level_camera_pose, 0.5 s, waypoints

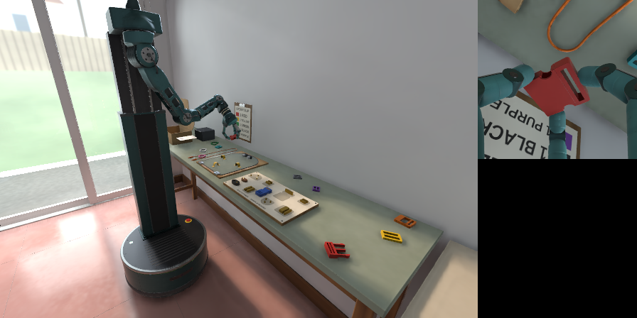R -33 373 1374, 21 96 17, -72 3 70, 50, tips 0 -34 152, 27 16 152, -30 17 152. Base. Camera 463, 0 36 93, 100 0 0
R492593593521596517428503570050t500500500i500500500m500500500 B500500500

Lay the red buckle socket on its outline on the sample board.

R487588594542583535469477592036t500508498i492496498m511494497
